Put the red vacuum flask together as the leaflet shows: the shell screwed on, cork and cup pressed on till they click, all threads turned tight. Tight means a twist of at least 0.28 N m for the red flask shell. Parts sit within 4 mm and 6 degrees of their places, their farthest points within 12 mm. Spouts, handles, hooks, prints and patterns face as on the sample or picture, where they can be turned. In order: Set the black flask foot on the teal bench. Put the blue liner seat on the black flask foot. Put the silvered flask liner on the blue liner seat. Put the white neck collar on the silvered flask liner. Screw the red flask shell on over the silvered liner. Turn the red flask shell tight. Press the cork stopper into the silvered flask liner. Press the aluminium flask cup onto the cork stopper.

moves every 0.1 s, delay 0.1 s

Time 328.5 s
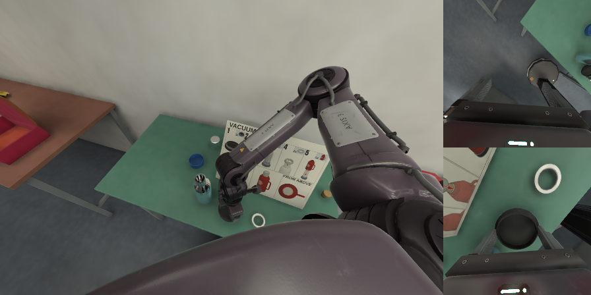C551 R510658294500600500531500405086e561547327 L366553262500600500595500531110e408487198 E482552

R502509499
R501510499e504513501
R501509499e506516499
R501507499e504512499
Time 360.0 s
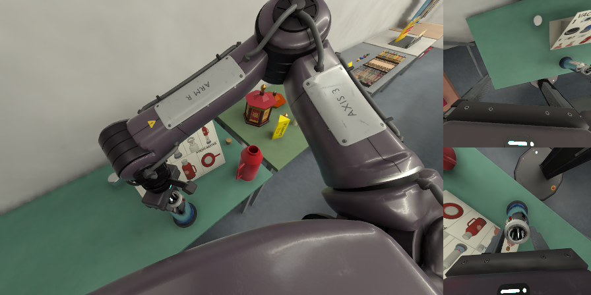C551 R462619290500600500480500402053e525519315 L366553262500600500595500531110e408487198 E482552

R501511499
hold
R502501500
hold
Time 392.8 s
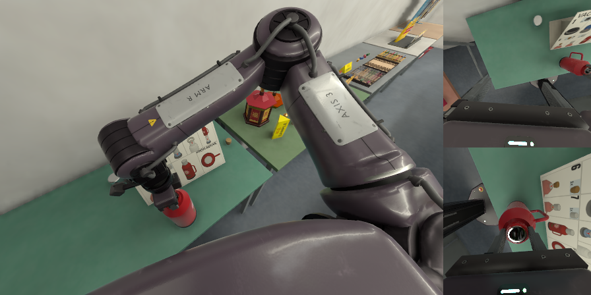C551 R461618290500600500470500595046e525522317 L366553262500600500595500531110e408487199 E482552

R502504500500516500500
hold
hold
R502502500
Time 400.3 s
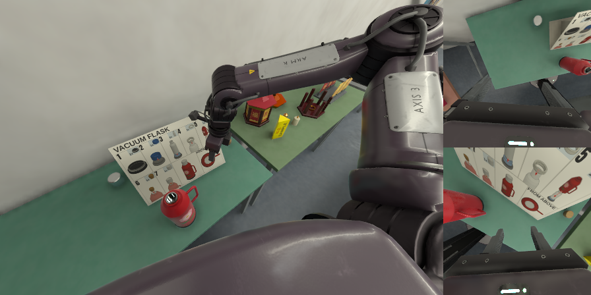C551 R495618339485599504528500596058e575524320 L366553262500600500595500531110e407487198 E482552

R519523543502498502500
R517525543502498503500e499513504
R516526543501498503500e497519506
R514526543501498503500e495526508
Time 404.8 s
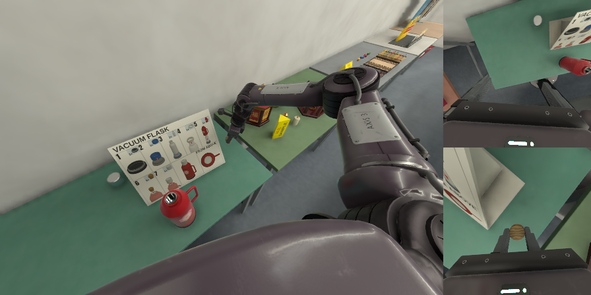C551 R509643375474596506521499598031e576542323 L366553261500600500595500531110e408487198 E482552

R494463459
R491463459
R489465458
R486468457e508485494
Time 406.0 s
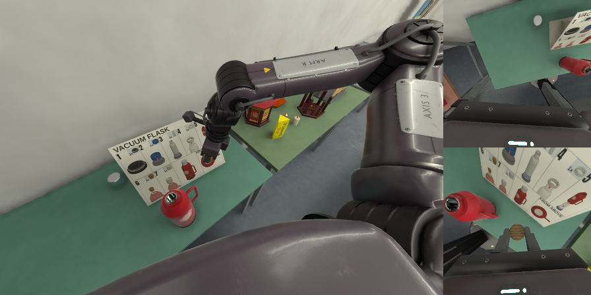C551 R484606320475597506521500598031e574523320 L366553262500600500595500531110e407487198 E482552

R469488456e461488505
R468491456e456489503
R468495457
R470500461
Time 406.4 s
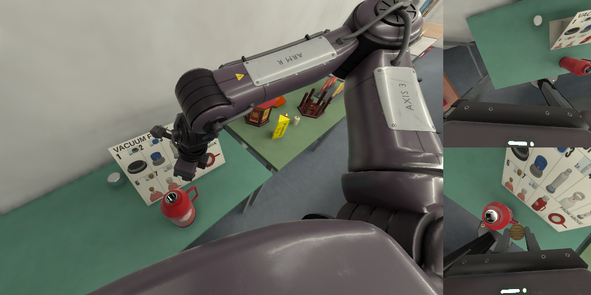C551 R470602300475597506521500598031e555518321 L366553262500600500595500531110e408487198 E482552

R473505465
R482507475
R490507486
R497504494
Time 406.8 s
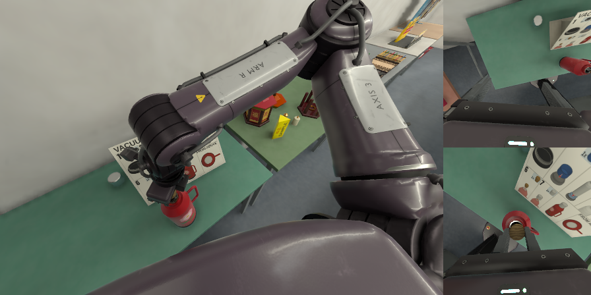C551 R461605290475597505521500598031e541519321 L366553262500600500595500531110e408487199 E482552

hold
hold
hold
R501500499
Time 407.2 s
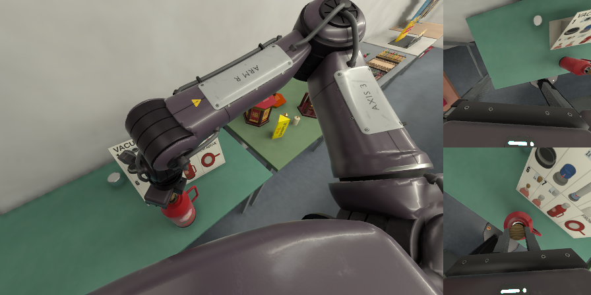C551 R461605289474597505521500598031e540519321 L366553262500600500595500531110e408487198 E482552

hold
hold
hold
R502503501
R502507501
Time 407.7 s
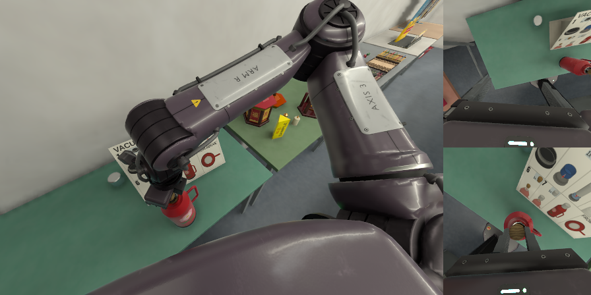C551 R461606289475597505521500598031e540520321 L366553262500600500595500531110e408487199 E482552

R502510501e499502501
R501511500
R501510500
R501508499
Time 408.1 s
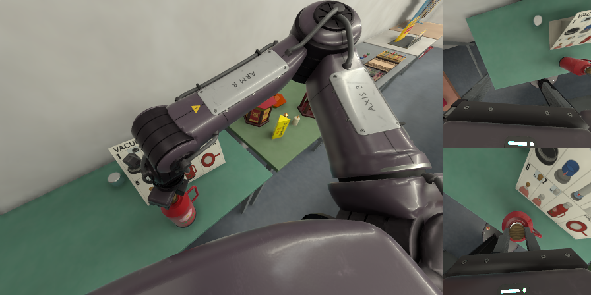C551 R461610290475597505521500598031e539521321 L366553262500600500595500531110e408487198 E482552

R502504499
R502501500
hold
hold
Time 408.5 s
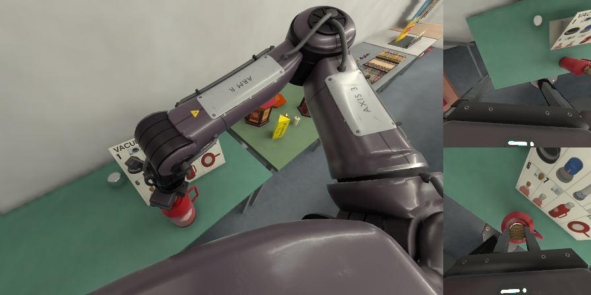C551 R461612290474596505521500598031e539522322 L366553262500600500595500531110e408487199 E482552

R502506499501500500500
R502511499
R502515499
R502519500
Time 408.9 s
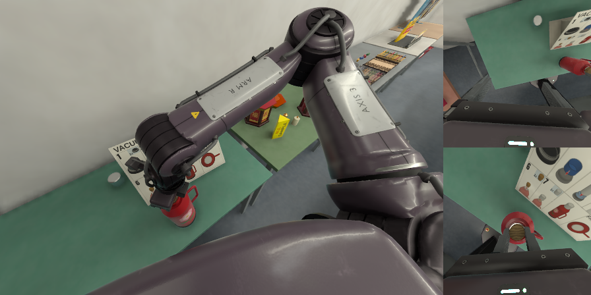C551 R460613290473596507521499598031e538523322 L366553262500600500595500531110e407487199 E482552

R503519500
R503517500
hold
hold
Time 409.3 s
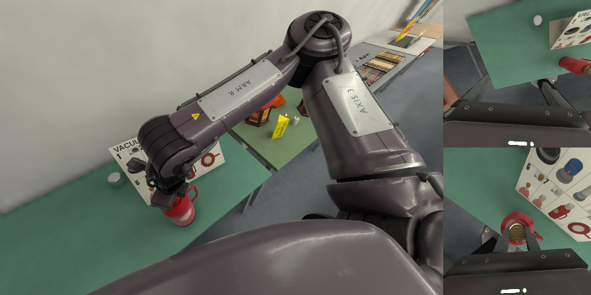C551 R460613291472596507521499598031e538523323 L365553262500600500595500531110e407487200 E482552

hold
R503510499
R503505499
R503500499
R503496499
R502495499
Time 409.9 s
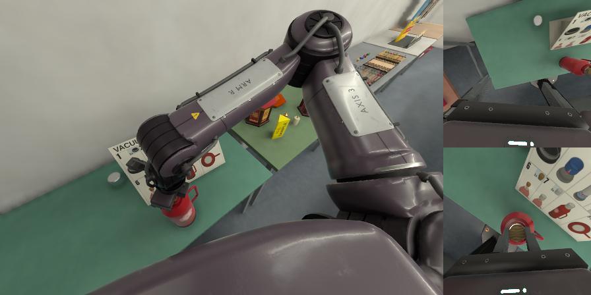C551 R461613290474596506521499598031e539523322 L366553262500600500595500531110e408487199 E482552

R502495499500500500500
hold
hold
hold
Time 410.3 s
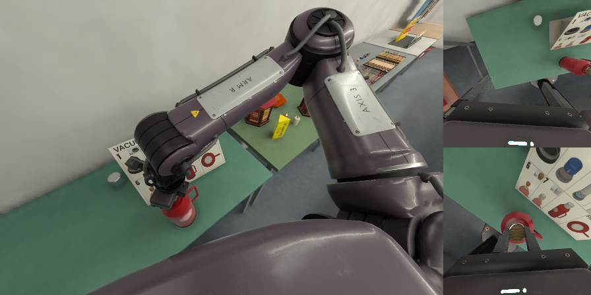C551 R461612290474596506520499598031e539522322 L366553262500600500595500531110e408487199 E482552

hold
hold
hold
R501502499
R501504499500500500520
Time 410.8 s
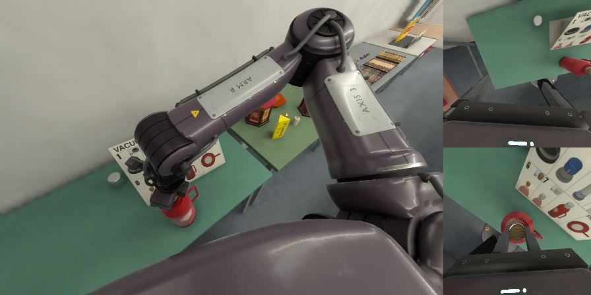C551 R461612290474596506520499598031e539523322 L366553262500600500595500531110e408487198 E482552

hold
hold
hold
hold
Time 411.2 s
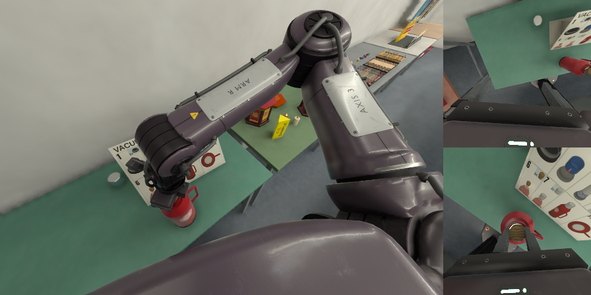C551 R461613290475597506520500598043e539523322 L366553262500600500595500531110e408487198 E482552

hold
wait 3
L501500498
L499502495501499500500
L496504493502498499500
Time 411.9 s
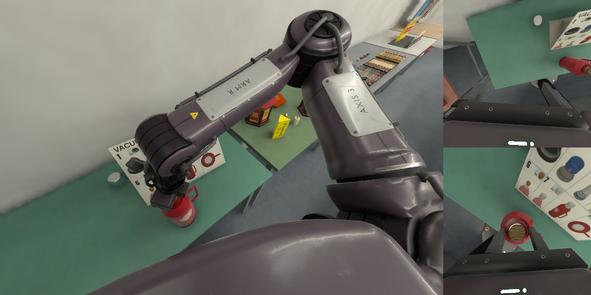C551 R461613290475597506520500598051e539523322 L365554261500600500595500532110e407488197 E482552

L494506491503498498500
L493508489504498498500
L493511488505498498500
L493514487505498497500
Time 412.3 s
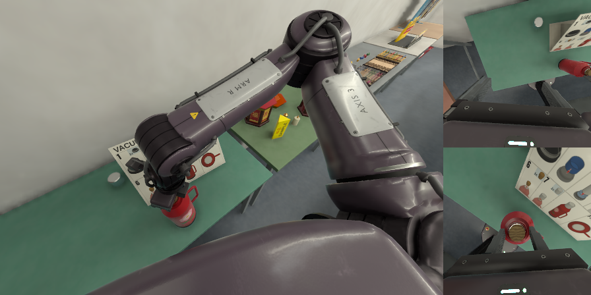C551 R461613290475597506520500598051e539523322 L362558257503600507594494535110e405492191 E482552

L493518488505498496500e486520483
L493522490506498496500e483525482
L495526493507498496500e483528482
L498529496507499495500e483530484
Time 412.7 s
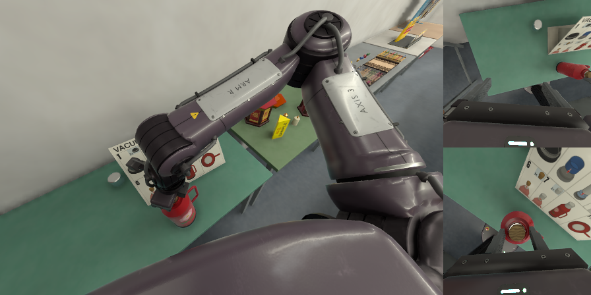C551 R461613290475597506520500598051e539523322 L358568253510598516592485536110e399503182 E482552

L501532500506501495500e482533487
L505535506507502495500e481536491
L509536513507503494500e480539494
L513536519507504494500e479540500
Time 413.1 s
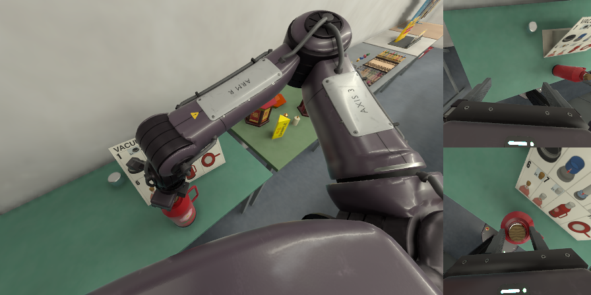C551 R461613290475597506520500598051e539523322 L360583256519595526591473532110e391519177 E482552

L518536524506505494500e479540506
L522533528505505494500e480539510
L526530531504504494500e481538515
L530527533502503494500e482534519
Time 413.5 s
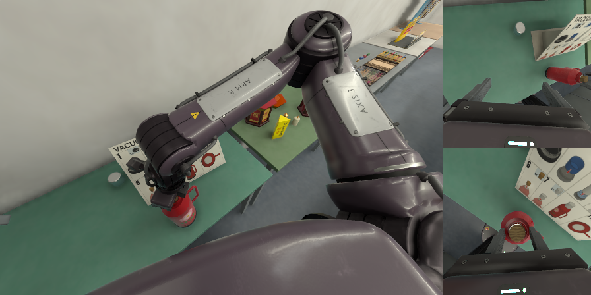C551 R461613290475597506520500598051e539523322 L368599268530590531590462523110e383536180 E482552

L533524532500502493500e483530524
L535521531498500493500e485525527
L535517529496499494500e486519530
L535515525493499495500
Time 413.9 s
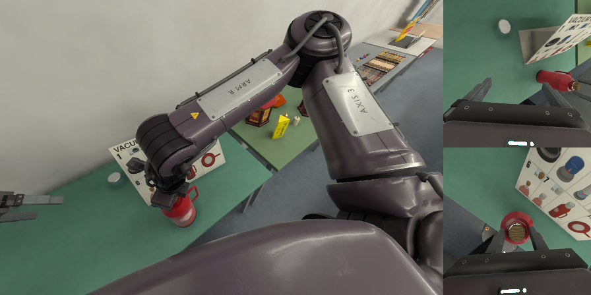C551 R461613290475597506521500598051e539523322 L383609283540587528585454523110e376547191 E482552

L532512522492498497500
Re499502500 L530510520492498499500e492504533
Re499498499 L526506518492499501500e494498534
L522504516492498504500e496493534
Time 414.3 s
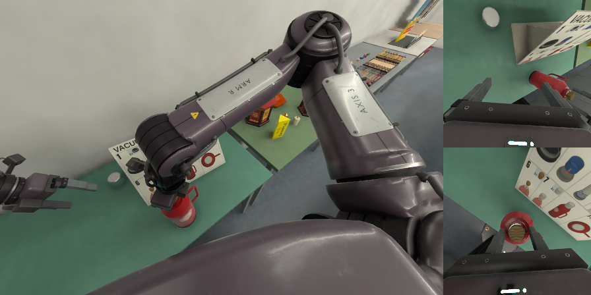C551 R461613290475597506521500598051e539523321 L395613292541589518584455531110e372548205 E482552

L517503512492498506500e497490531
R502500499 L513502509493498507500e499487528
L507500508493497508500e500484527
L502499506494496509500e502481524
